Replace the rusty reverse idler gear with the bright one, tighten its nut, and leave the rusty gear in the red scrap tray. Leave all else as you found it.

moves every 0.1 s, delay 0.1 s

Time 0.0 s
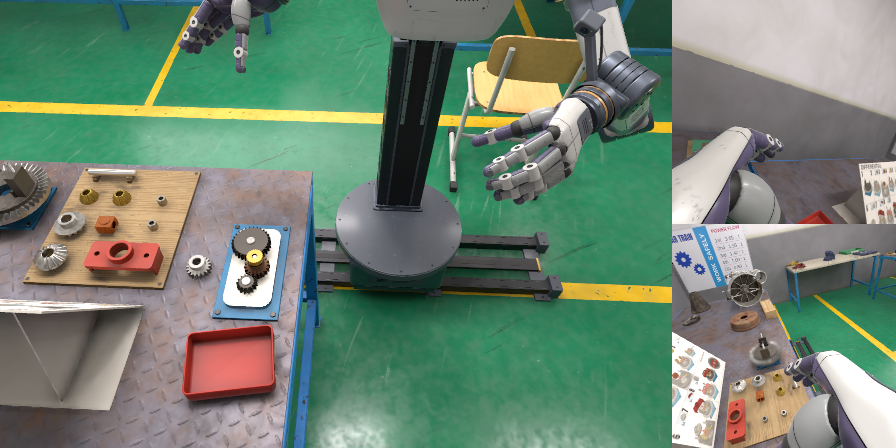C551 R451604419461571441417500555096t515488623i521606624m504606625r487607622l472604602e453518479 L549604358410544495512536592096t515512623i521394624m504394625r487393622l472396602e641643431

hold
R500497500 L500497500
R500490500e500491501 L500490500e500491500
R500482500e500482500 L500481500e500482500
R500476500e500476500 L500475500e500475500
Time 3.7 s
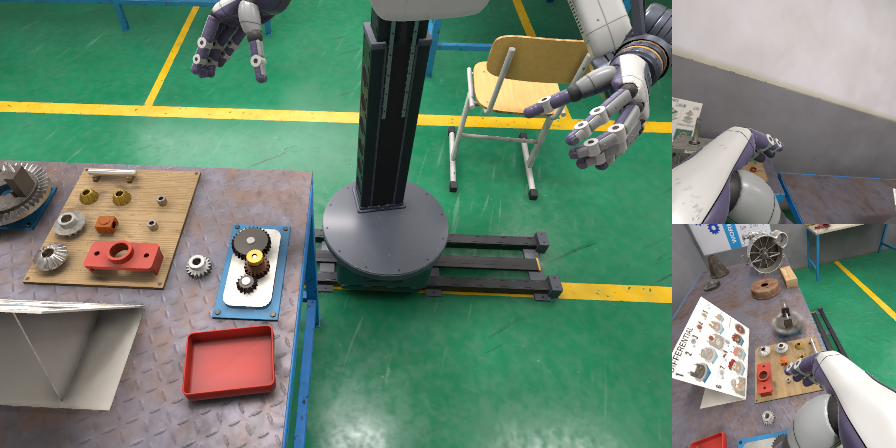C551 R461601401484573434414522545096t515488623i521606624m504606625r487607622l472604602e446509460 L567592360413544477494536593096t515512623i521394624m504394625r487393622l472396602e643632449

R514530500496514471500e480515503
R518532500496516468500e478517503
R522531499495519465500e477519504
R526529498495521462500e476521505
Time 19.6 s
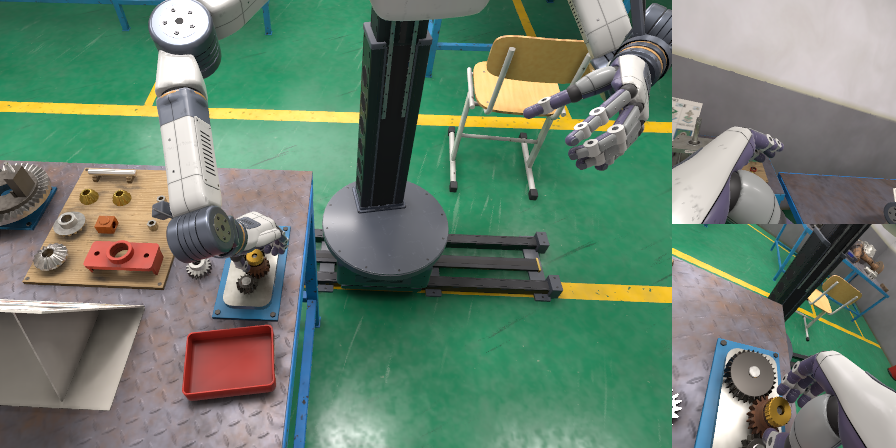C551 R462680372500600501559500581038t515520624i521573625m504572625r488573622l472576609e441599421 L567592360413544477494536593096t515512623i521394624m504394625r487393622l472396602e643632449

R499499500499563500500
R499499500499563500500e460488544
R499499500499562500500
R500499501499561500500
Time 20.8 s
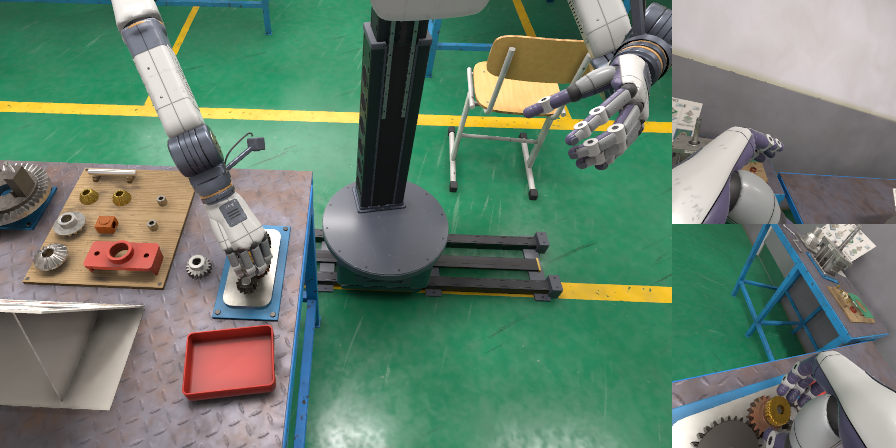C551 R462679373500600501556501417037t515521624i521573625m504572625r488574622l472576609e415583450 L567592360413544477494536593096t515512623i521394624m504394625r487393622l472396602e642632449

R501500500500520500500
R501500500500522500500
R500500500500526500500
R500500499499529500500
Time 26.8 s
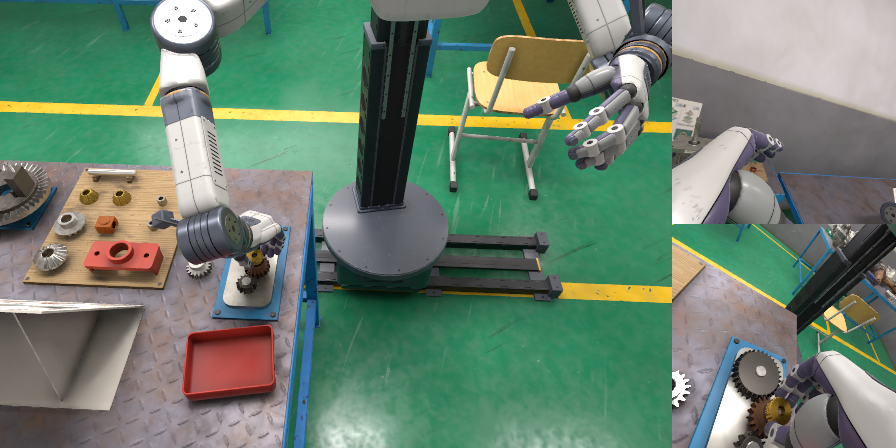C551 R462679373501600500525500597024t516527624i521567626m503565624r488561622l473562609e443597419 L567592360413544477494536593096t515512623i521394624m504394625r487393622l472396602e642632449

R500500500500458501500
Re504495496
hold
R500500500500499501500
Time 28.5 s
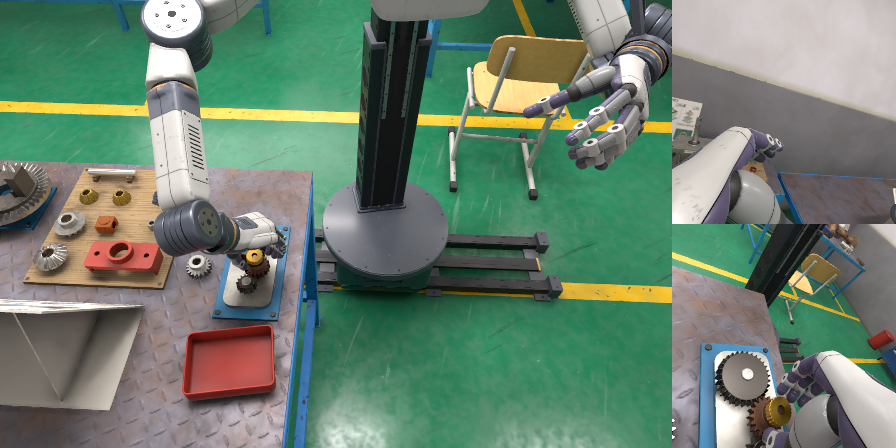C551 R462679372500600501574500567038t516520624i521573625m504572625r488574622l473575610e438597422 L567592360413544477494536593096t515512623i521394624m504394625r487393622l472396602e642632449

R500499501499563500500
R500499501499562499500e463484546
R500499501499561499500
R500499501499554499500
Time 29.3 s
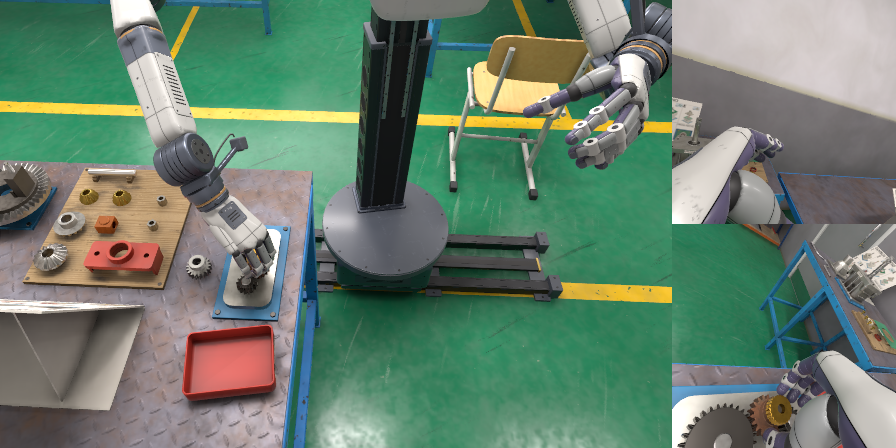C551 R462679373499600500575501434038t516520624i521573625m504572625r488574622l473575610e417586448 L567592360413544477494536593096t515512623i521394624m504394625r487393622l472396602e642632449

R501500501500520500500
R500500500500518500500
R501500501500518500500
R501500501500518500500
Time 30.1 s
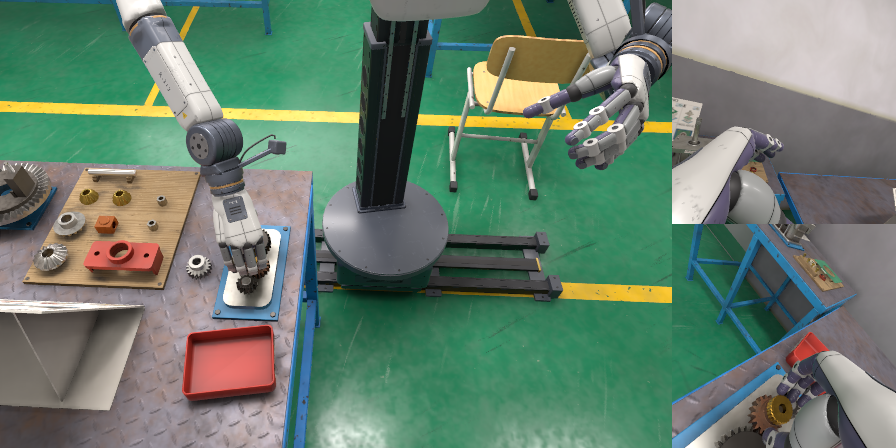C551 R462679373500600501529501404038t516520624i521573625m504572625r488574622l473575610e415583450 L567592360413544477494536593096t515512623i521394624m504394625r487393622l472396602e642632449

R500500498499532500500
R500500499500542500500
R501499499500554500500e514513475
R501499500500561500500
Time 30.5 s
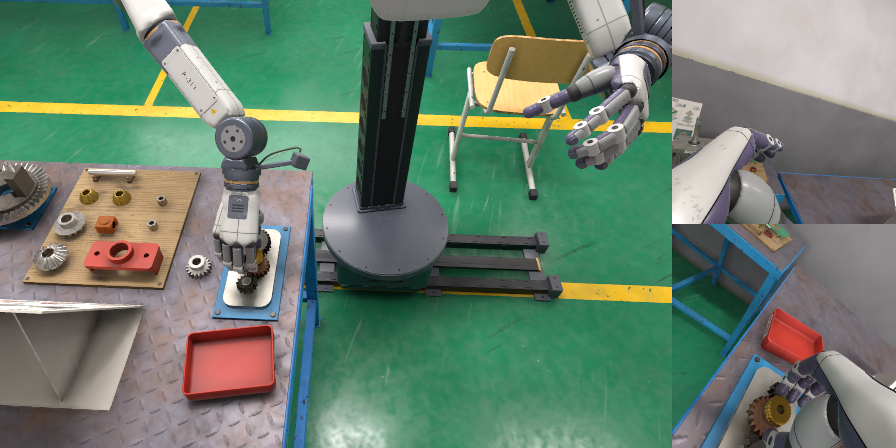C551 R462679373500600500480501402038t516520624i521573625m504572625r488574622l473575610e416587449 L567592360413544477494536593096t515512623i521394624m504394625r487393622l472396602e642632449

R501499499500563501500
R501501500501563501500
R501501500501563501500e533518462
R501501500501562500500
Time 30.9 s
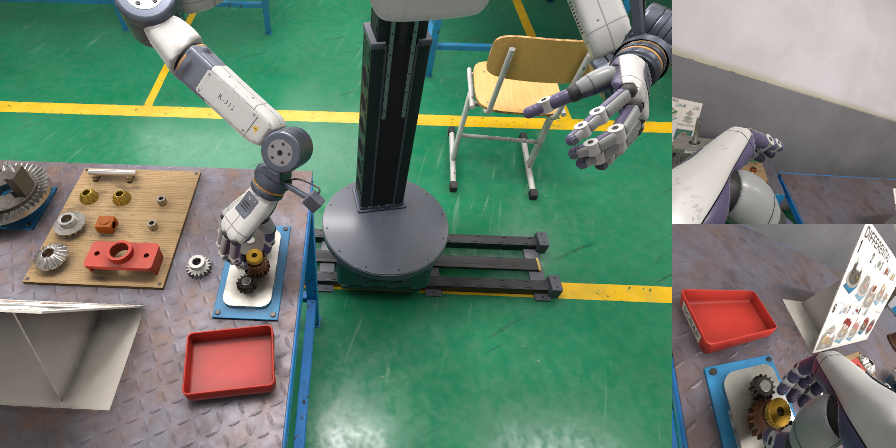C551 R462679372500600499414500449038t516520624i521573625m504572625r488574622l473575610e425594436 L567592360413544477494536593096t515512623i521394624m504394625r487393622l472396602e642632449

R501500500501562500500
R501501500501562500500
R500500500501559500500e527514480
R500501500501539500500
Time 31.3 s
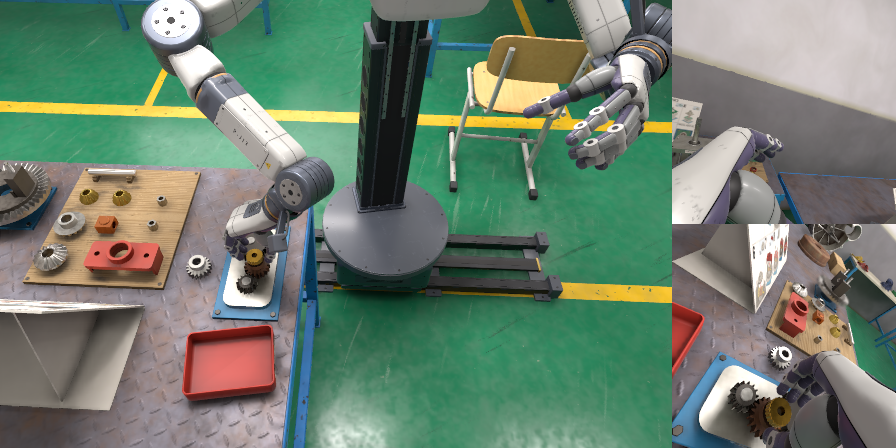C551 R462679372500600499404500529038t516520624i521573625m504572625r488574622l473575610e437601425 L567592360413544477494536593096t515512623i521394624m504394625r487393622l472396602e642632449

R500500500501517500500
hold
hold
hold
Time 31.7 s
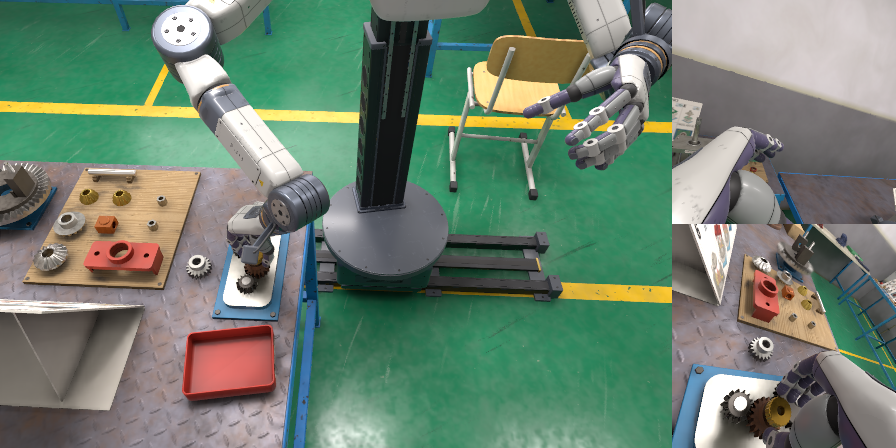C551 R462679373500600500414500552038t516520624i521573625m504572625r488574622l473575610e441603422 L567592360413544477494536593096t515512623i521394624m504394625r487393622l472396602e642632449

Rt499505500i500496500m500496500r500494500l500497500
hold
Rt500505500i500496500m500496500r500494500l500496500
R500500500500499500500t500504500i500496500m500496500r500494500l500496500
R500500500500494500500t500499500i500496500m500496500r500494500l500496500
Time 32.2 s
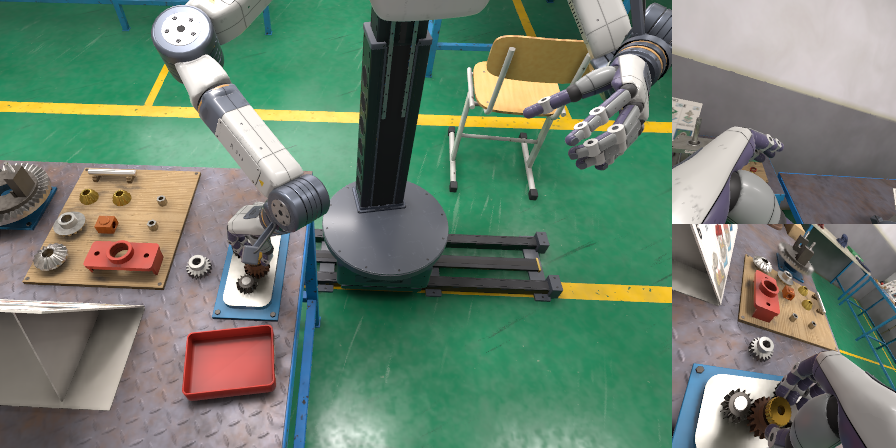C551 R463679373500600500414500551029t515525624i521569625m504568625r488568622l473572610e441603422 L567592360413544477494536593096t515512623i521394624m504394625r487393622l472396602e642632449

R500500500500486500500t500499500i500501500m500496500r500494500l500495500
R500500500500468500500t500506499i500498500m501500500r500499500l500495500
R500500500500451500500t501518496i500492498m501498499
R500500500500441500500t502522494i500489497m501496498e473483520
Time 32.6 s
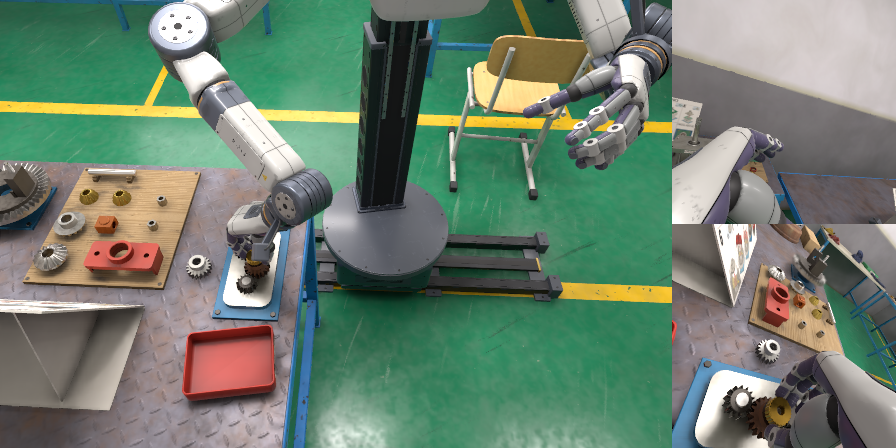C551 R462679373500600500406500534028t515525624i521569625m504566625r488561622l473566610e439602424 L567592360413544477494536593096t515512623i521394624m504394625r487393622l472396602e642632449

R499500500500439500500t502522493i499489497m500493498
R499499500500439500500t502524491i499487496m500492497
R499499500499438499500t502526491i499486496
R499499500499439499500e470479536
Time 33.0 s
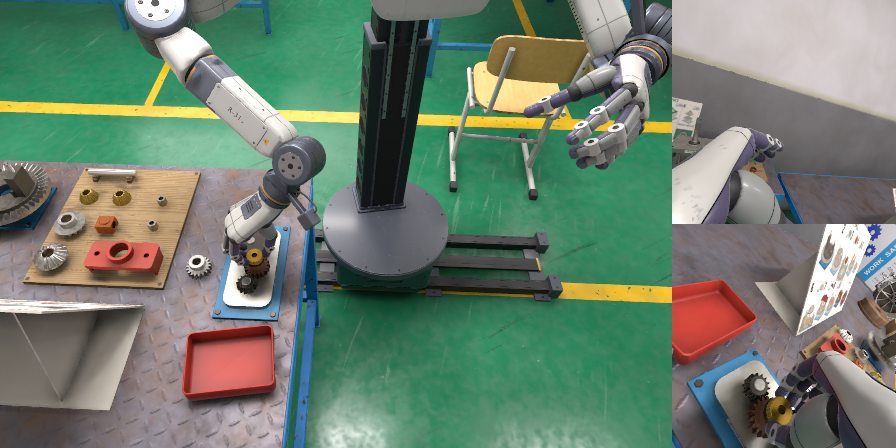C551 R463679373500600501411500455024t516528624i521568625m504566625r488563622l473565610e428596432 L567592360413544477494536593096t515512623i521394624m504394625r487393622l472396602e643632449

R499499500500439499500
R499500500500439500500
R499500500500441499500
R499500500499452499500e489484518
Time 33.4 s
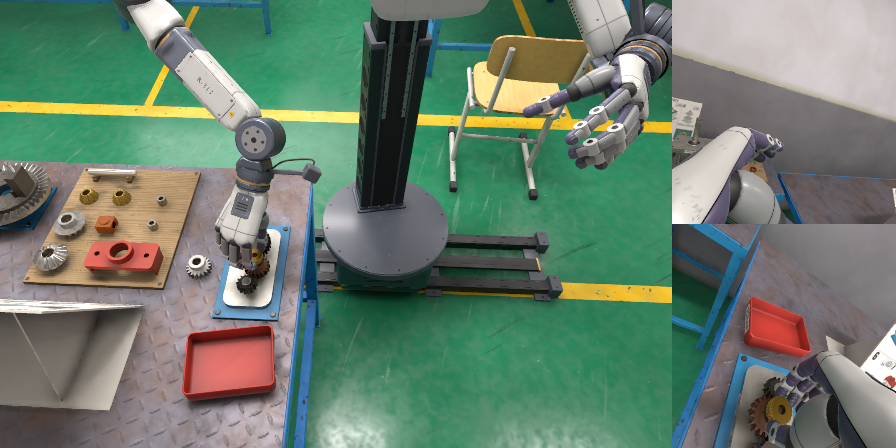C551 R463679373499600501472501404024t516528624i521568625m504566625r488563622l473565610e418588446 L567592360413544477494536593096t515512623i521394624m504394625r487393622l472396602e642632449

R499500499499465499500
R500500499500474499500
R500500499500476499500
R500500500500476499500
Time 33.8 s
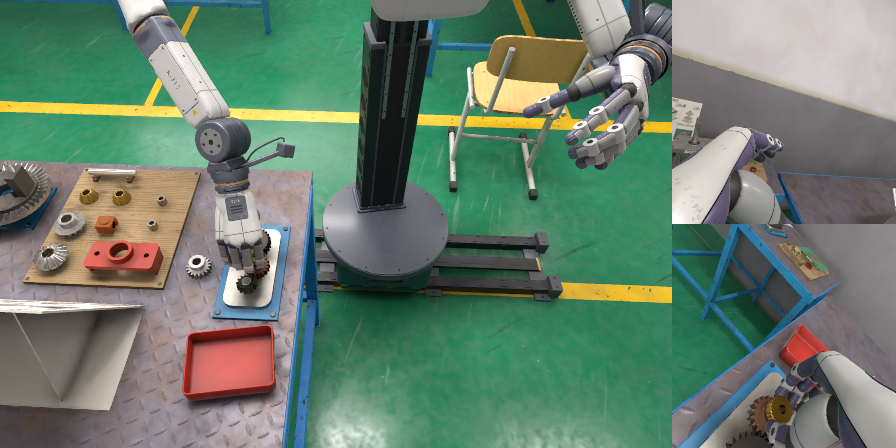C551 R463679373499600500525500403024t516529624i521568625m503566625r488563622l473565610e415583450 L567592360413544477494536593096t515512623i521394624m504394625r487393622l472396602e642632449

R500500499500478500500
R500500499500480500500
R500500499500482500500
R500500499500483500500
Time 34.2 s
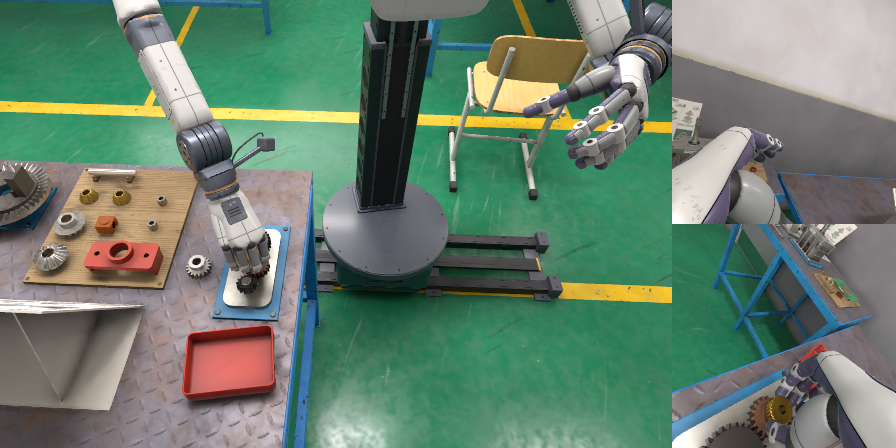C551 R462679373500600500552500415024t516529624i521568625m503566625r488563622l473565610e416580448 L567592360413544477494536593096t515512623i521394624m504394625r487393622l472396602e642632449

R500500499500483500500t500525491m501492497
R501500499500483500500
R501500499500482500500e501513501
R501500499500473500500
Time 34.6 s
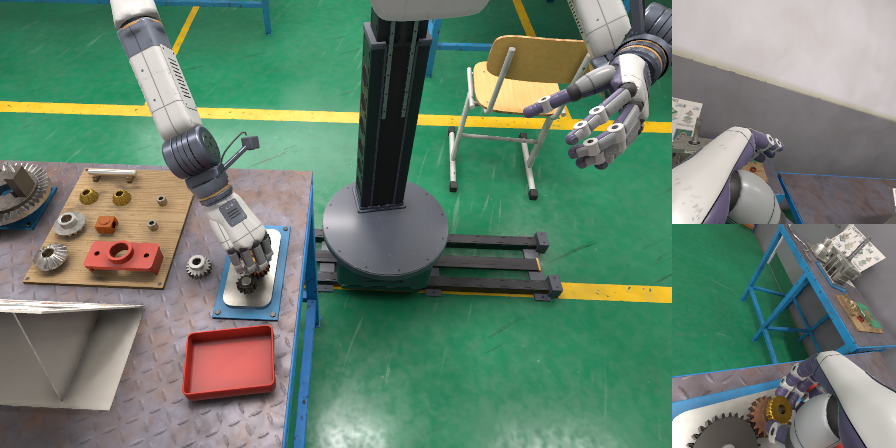C551 R462679373500600500570500428024t516528624i521568625m504566625r488563622l473565610e416582448 L567592360413544477494536593096t515512623i521394624m504394625r487393622l472396602e642632449

R500499499500461500500e508524490
R501499499500450500500
R501500499501444500500
R501500499501439500500
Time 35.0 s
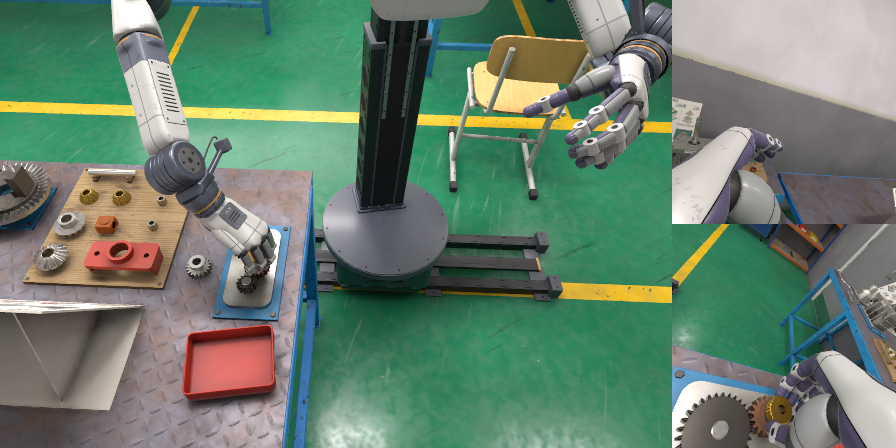C551 R462679373499600500594500467024t516528624i521568625m504566625r488563622l473565610e419590445 L567592360413544477494536593096t515512623i521394624m504394625r487393622l472396602e642632449

R501500500501438500500e535515456
R501499500501438500500
R501499500501437500500
R501499500501437501500e539504463
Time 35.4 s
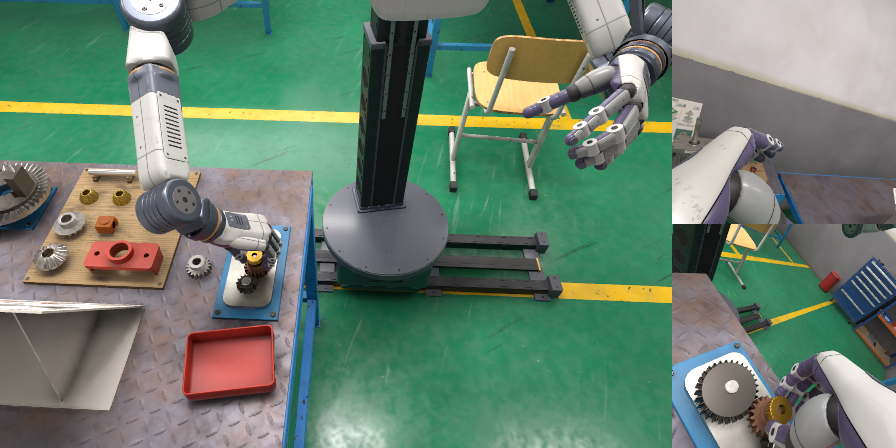C551 R462679372500600499589500545024t516528624i521568625m504566625r488563622l473565610e431595429 L567592360413544477494536593096t515512623i521394624m504394625r487393622l472396602e642632449

R501499501501437501500
R501499501501437501500e529493475
R501499501501438501500
R501499501501446502500
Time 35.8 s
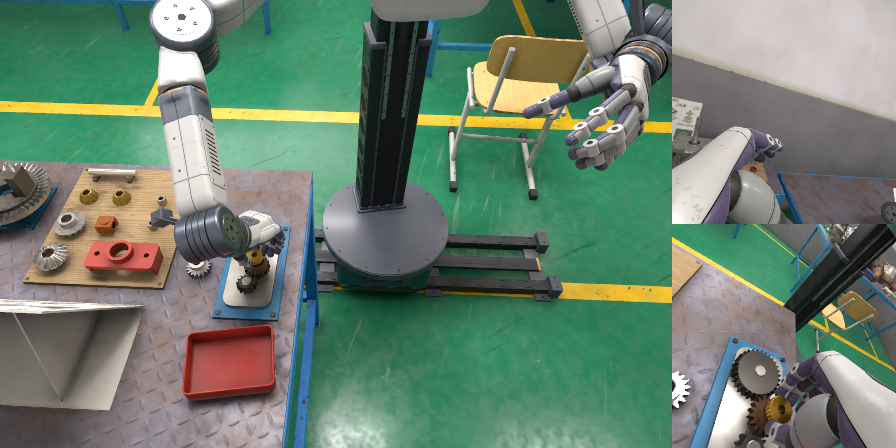C551 R462679372501600499527501596024t516528624i521568625m504566625r488563622l473565610e444596418 L567592360413544477494536593096t515512623i521394624m504394625r487393622l472396602e642632449

R500499501501467502500
hold
hold
Rt499521493i499487497m501493498
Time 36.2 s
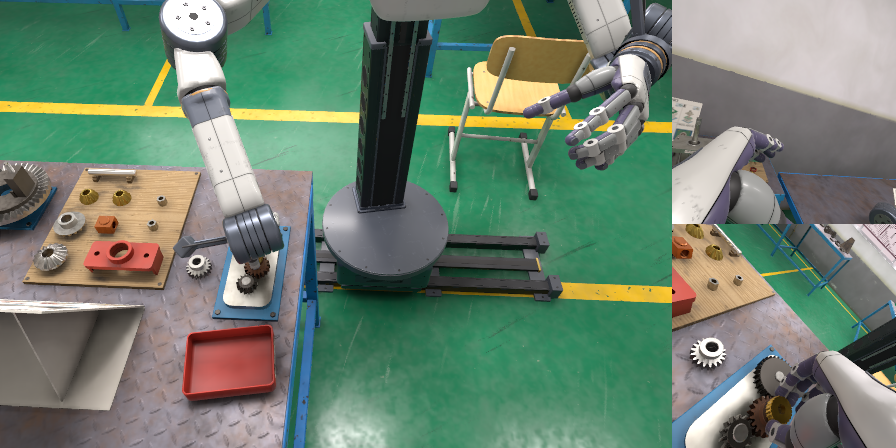C551 R462679372500600500478500598024t516528624i521568625m504566625r488563622l473565610e447594415 L567592360413544477494536593096t515512623i521394624m504394625r487393622l472396602e642632449

Rt500509498i500495499m500497499
R500499501500503500500t500499500i500501500m500501500r500501500l500501500
R500500501500509500500t500497500i500503500m500503500r500503500l500503500e500498500
R500500501500527500500t500496500i500505500m500505500r500505500l500505500
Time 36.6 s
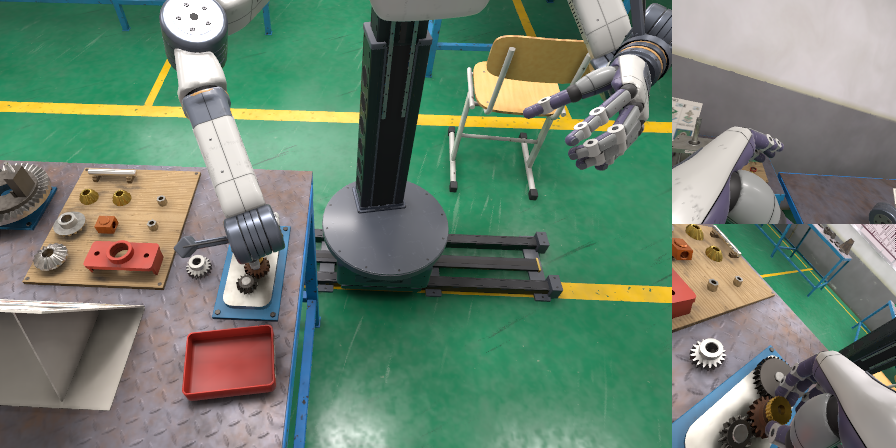C551 R462679372500600500479500598026t516527625i522569626m504567625r488563622l473565610e447594415 L567592360413544477494536593096t515512623i521394624m504394625r487393622l472396602e642632449

R500500500500546500500t500494500i500506500m500505500r500510500l500510500
R499500500500559500500i500502500
R498500500500562500500t500497500e474503521
R498500501500563500500
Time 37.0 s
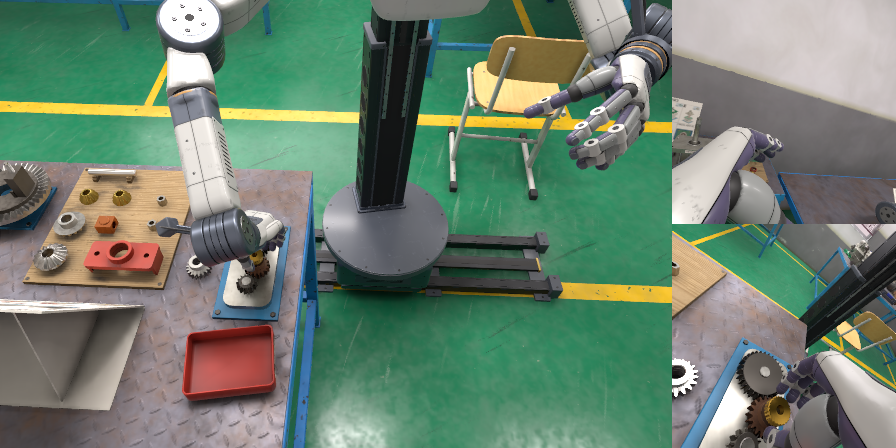C551 R463679372500600500530500595038t515521625i522574625m504572625r487572622l473574610e444596417 L567592360413544477494536593096t515512623i521394624m504394625r487393622l472396602e642632449

R499500501499563500500t500501500
R500500501499563500500e459492540
R500499501499563499500
R500499501499562499500
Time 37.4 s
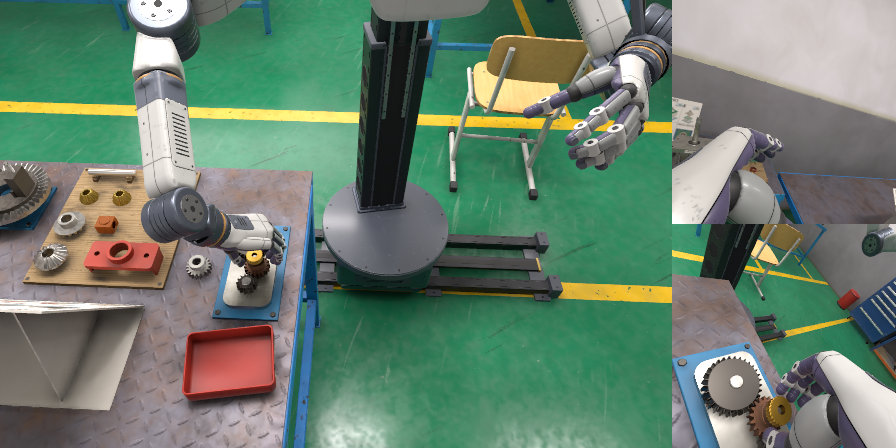C551 R462679372499600500591501541038t515521624i522573625m504573625r488574622l473576610e431595430 L567592360413544477494536593096t515512623i521394624m504394625r487393622l472396602e642632449

R500499501499561499500e469483542
R500499501499553499500
R500499500499545499500
R500500501500539500500
